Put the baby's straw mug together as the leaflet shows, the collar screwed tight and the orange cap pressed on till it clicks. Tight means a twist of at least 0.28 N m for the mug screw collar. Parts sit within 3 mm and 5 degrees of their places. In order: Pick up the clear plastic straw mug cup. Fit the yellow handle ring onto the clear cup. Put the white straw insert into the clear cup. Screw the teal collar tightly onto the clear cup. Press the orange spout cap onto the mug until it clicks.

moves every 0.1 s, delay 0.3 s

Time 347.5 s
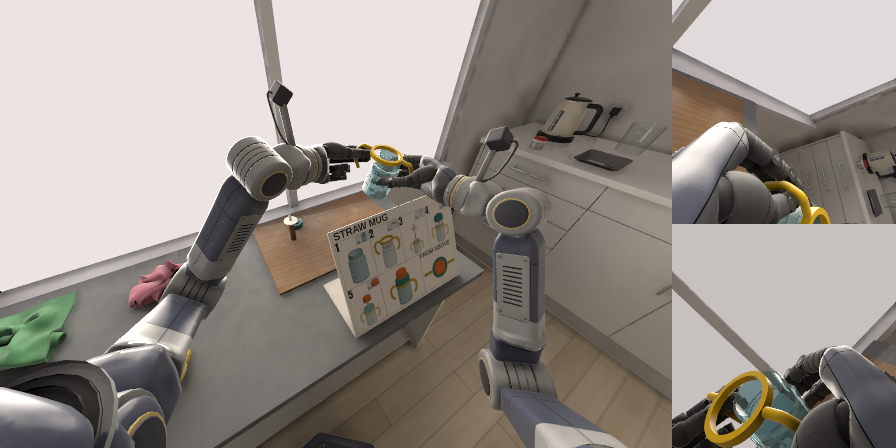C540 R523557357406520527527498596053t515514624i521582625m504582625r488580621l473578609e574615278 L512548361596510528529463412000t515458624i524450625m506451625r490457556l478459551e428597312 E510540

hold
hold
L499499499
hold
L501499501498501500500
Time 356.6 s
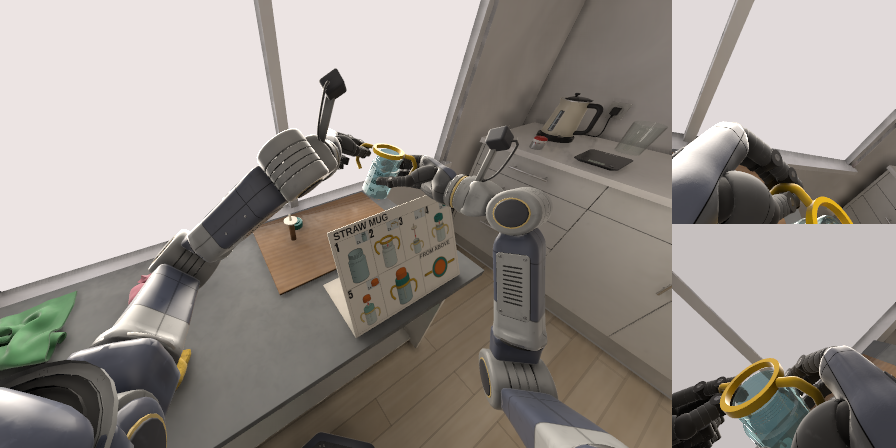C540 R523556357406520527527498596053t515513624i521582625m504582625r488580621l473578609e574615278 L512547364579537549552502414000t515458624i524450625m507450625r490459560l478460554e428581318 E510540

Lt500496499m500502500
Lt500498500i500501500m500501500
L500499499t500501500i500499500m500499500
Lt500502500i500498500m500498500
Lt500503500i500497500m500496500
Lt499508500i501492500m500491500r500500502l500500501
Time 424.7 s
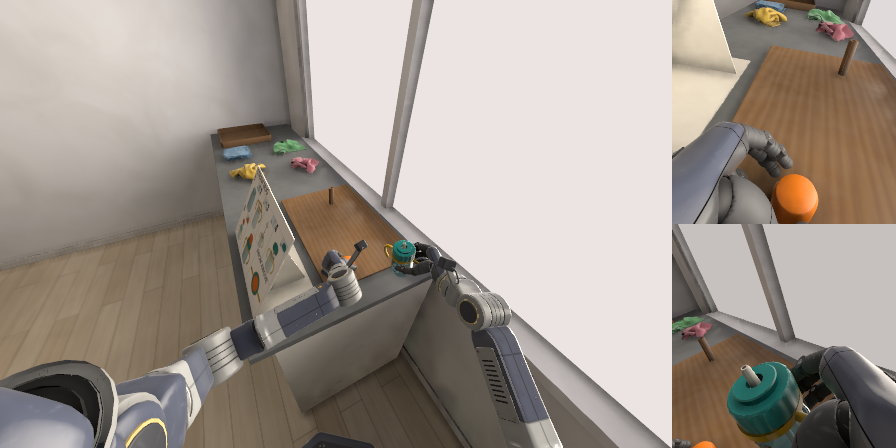C540 R546623354434556550551485585052t515514624i521582626m505581625r488579622l473576609e575633236 L506648373545572553576500435052t515486625i524419626m506419626r490460566l479461559e436623291 E510540

Lt500499499i500501499m500502499
L501500499t500494498i499500499m500502498r500500499l500500499
Lt501488497i499502499m500504497r500500497l500500497
Lt501488498l501500497
L499495499t501489498i500505499m500506498r500500497
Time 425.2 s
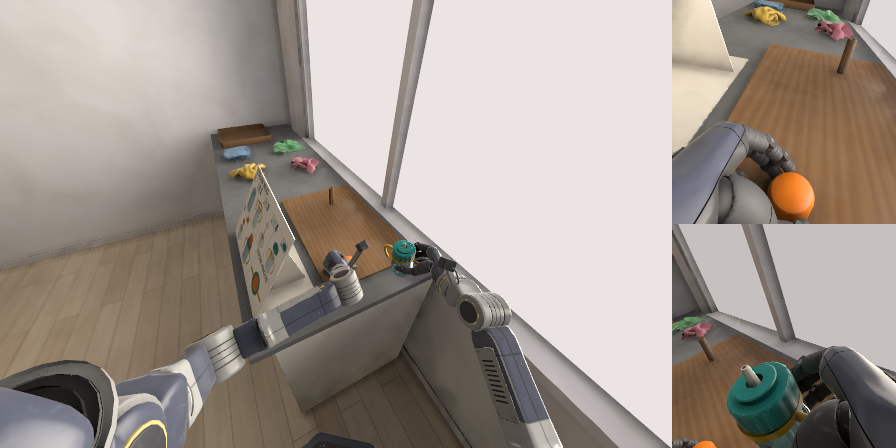C540 R546623354434556550551485585052t515514624i521582626m505581625r488579622l473576609e576633236 L507649374545572553576501435042t515483625i524426626m507426627r490460566l479461560e437623292 E510540

L499490499r500500497l501499498e499496505
L499478500t500488498i500506499m499507498l500500498e499493509
L500469499m499507499r500500497l500500498e500491511
L500469499r500500497l500500498
L500475499
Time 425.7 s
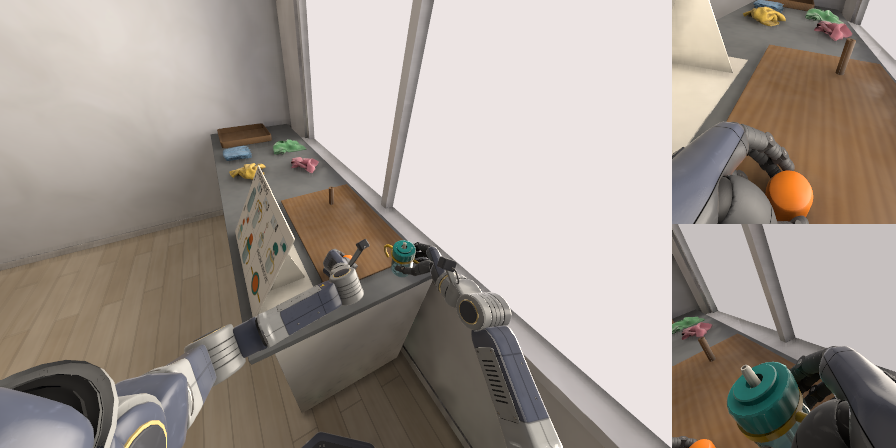C540 R546623354434556550551485585052t515514624i521582626m505581625r488579622l473576609e576633236 L507647374545572553576500435041t516481624i524425625m507425625r490460562l479460556e437623292 E510540

L500486499r500499497l500499498
hold
hold
L500493498501501500500r499499499l500499499
L501486495501502499500
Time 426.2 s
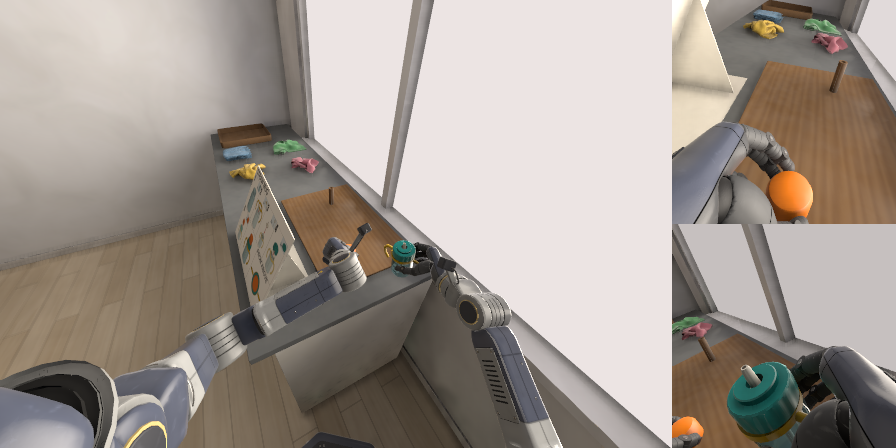C540 R546623354434556550551485585052t515514624i521582626m505581625r488579622l473576609e575633236 L507634374545572553576500435041t515481624i524426625m506425625r491460558l479460553e437619297 E510540

L503475491501503499500
L505467489501505499500r500498499e498492509
R498499499 L506462487501506499500e498489512
R494499500 L506460486502507498500e499489511
R486499501 L507460485502507498500e501489511
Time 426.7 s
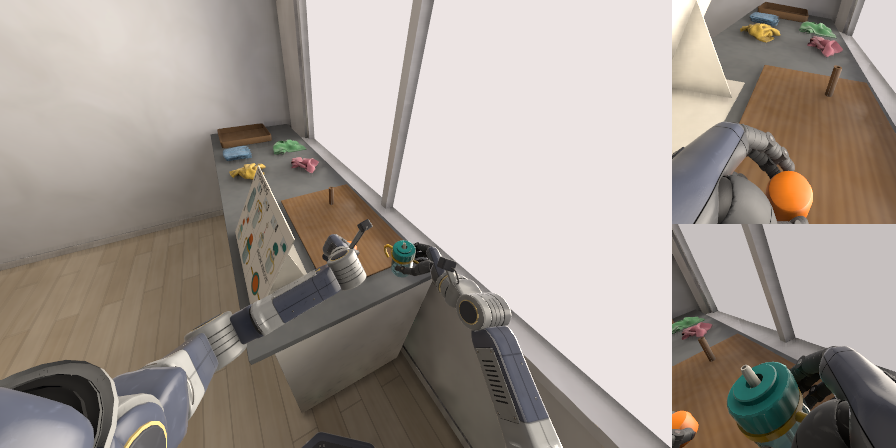C540 R546623354434556550551485585052t515514624i521582626m505581625r488579622l473576609e575633236 L508628372547571552574501433041t515481624i524426625m506425625r490458557l478458552e437619297 E510540

R477499502 L507462484502507498500e502489511
R466499504 L507465484502507498500e503489510
R460499505 L507468485502506499500e503489510
R462499505 L506473487502506499500
R469499504 L506480487502506498500
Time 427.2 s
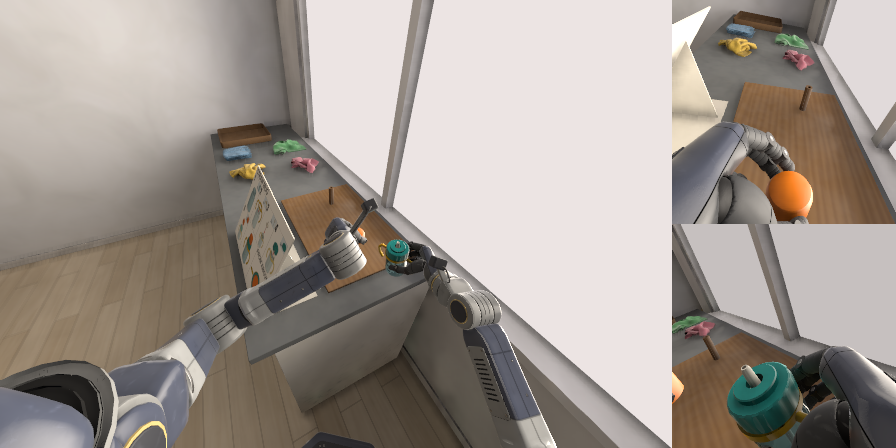C540 R540623355434556550551485585052t515514624i521582626m505581625r488579622l473576609e574634238 L512607364556568548565501424041t515481624i524426625m506425625r490457556l478458551e436613303 E510540

R480499502501499500500 L506493490501505498500
R489499500 L506505494501503499500
R496499500500500500500 L505514497
L503519499
L501516500
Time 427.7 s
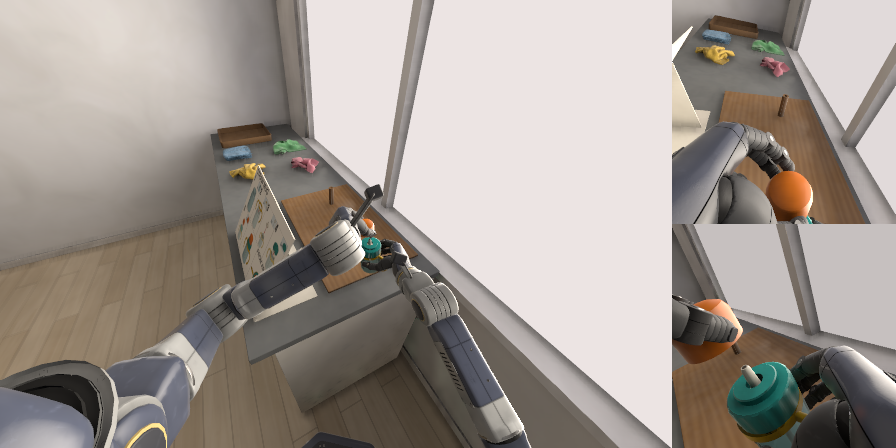C540 R522623358433556550550484585052t515514624i521582626m505581625r488579622l473576609e571634245 L516595357562565543556501417041t515481624i524426625m506425625r490457556l478458551e438609306 E510540

L500509500
hold
hold
hold
L500501499e497498501
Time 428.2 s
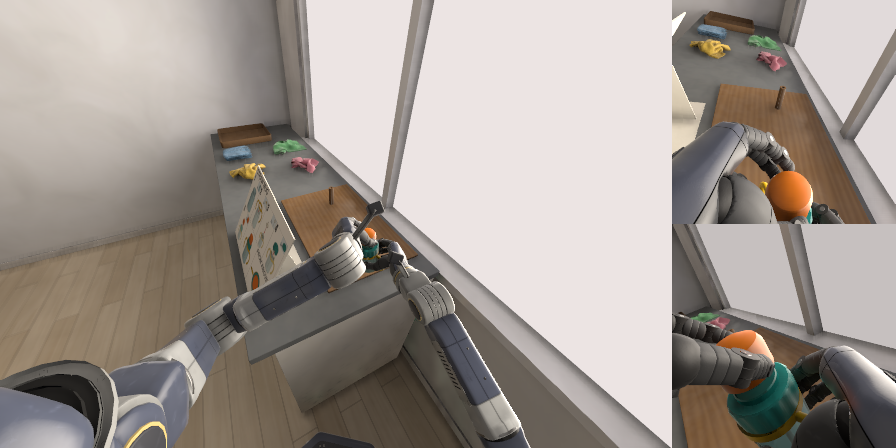C540 R521623358433556550550484585052t515514624i521582626m505581625r488579622l473576609e571633245 L518603357563564543555502417041t515481624i524426625m506425625r490457556l478458551e437614302 E510540

L500502499500501499500
Rt504542487m500486497r500495499 L499504499
L500507498
L500507499
L500505500
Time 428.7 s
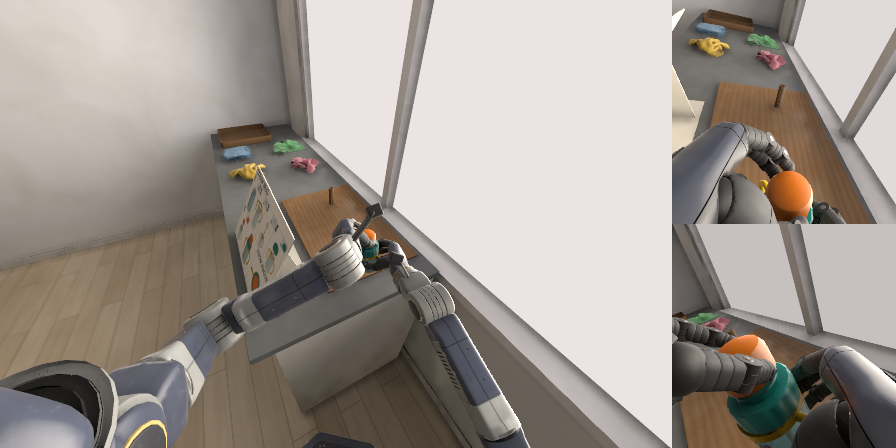C540 R521623358433556550550484585052t515514624i521582626m505581625r488579622l473576609e571633245 L518604357564564543555501416041t515481624i524426625m506425625r490457556l478458551e436614302 E510540

hold
L500500499
hold
hold
hold
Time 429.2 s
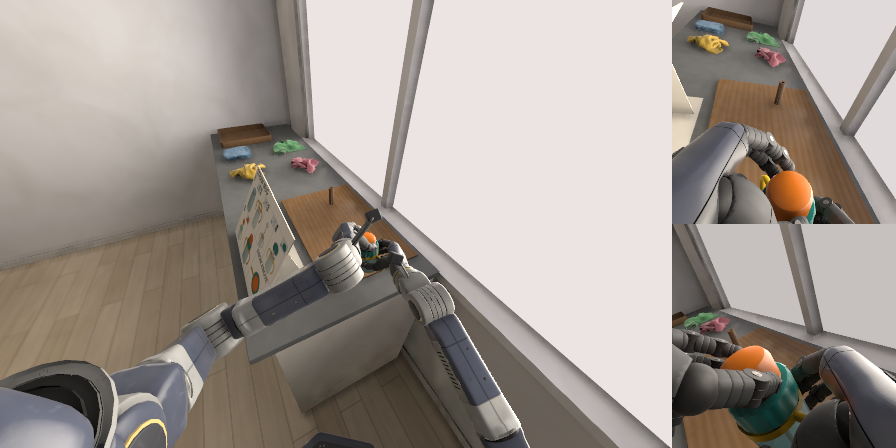C540 R521623358433556550550484585052t516514624i521582626m504581625r487578622l473576609e571633245 L518607357564564543555501416041t515481624i524426625m506425625r490457556l478458551e435616300 E510540

Li498506499m501507498l500500499
L500500498
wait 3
Rt502542487r501496499 L500501499t501478495i499511498m500511497r500501501l501500501
L500502499t503465489i499518496m499518494
R500499499 L500503499t503461486i498520495m499520493
L501504499t503460486i498520495m499521493
L501508500r500499499
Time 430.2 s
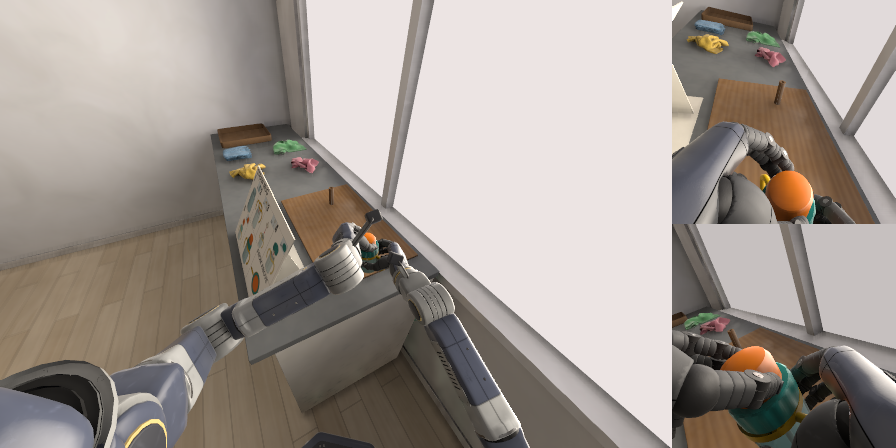C540 R521623358434556550550484585052t515514624i521581626m504581625r488578621l473576609e571634245 L518607357564564543555501416040t516480624i523426625m507425625r490457556l478458551e435616300 E510540

L501511500499500500500l500500499
L501512500t502460485
L502513499
Rt508542487i500476495r501495500 L502512499
hold
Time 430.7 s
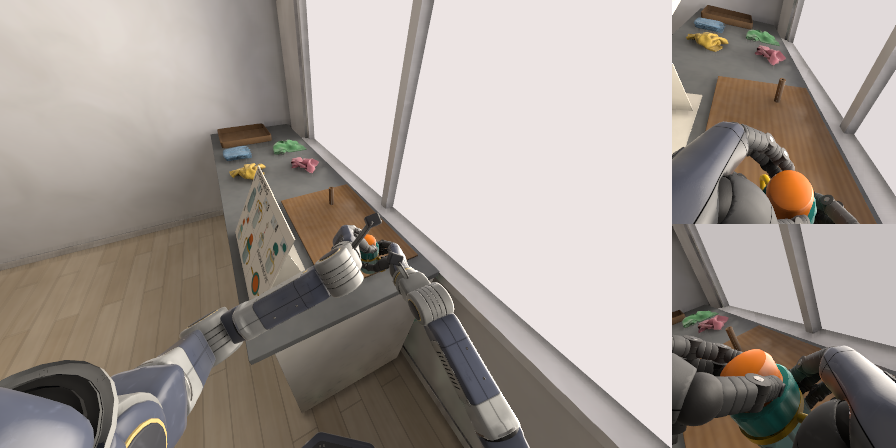C540 R522624359434556549551485585052t512514624i520581626m504582625r488579621l473576609e571634245 L518609358564563543555501416039t517480624i523427625m507426625r490457556l478458551e435617298 E510540

Rt508542487m501486497r500495500 L501505499
L501500499e501496505
L501494499e501494508
L500490498e502493508
L499490498
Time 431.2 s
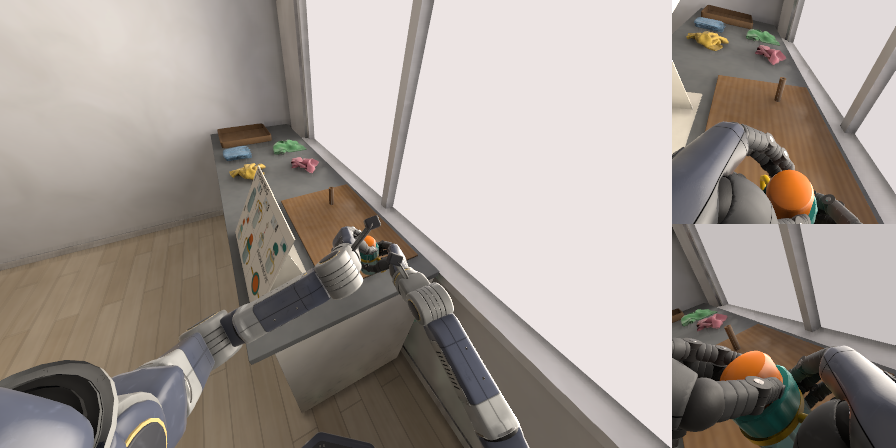C540 R522625359434556549551485585052t511514624i520582626m503582626r487580622l473576609e571634245 L518610357564563543555501416039t518480624i524427625m507426625r490457556l478458551e435618297 E510540

Rt504542487r501494499 L499491498
L499493499t501467490i499516497m499517495
R501502499 Li499515497
Lt503463488i498517496m499519494
Rt501543486r500496500 Lt504460485i498519495m499521492
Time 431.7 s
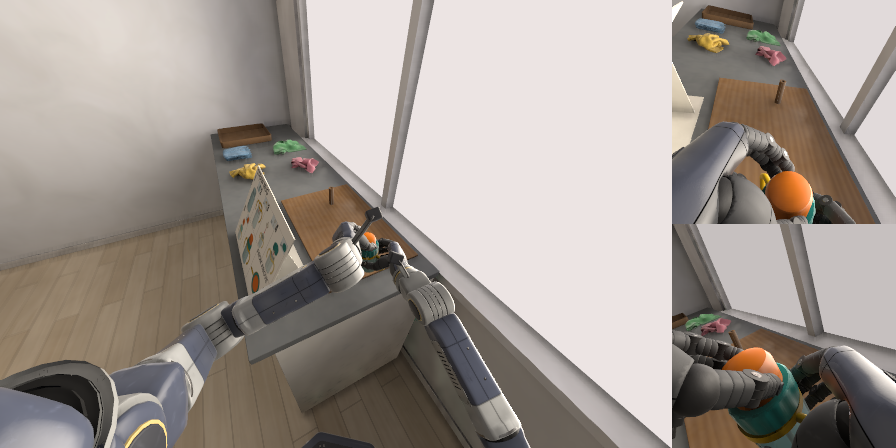C540 R521622358433555550550484585052t515514624i521581625m504581625r488578621l473576609e571633245 L518606357564564542555500416039t514480624i523427625m507426625r490457556l478458551e435615300 E510540

Lt503469491i498514497m499516495
Lt501489498i500505499m500506499
Rt500543486 L498497498t500501500i500499500m500499500
Lt500502500i500498500m501498500
Rt499542486 Lt500503500i500496500m501497500
Lt501504500i500495500m500496500
Lt501511499i500489500m500490499r500502503l500501503
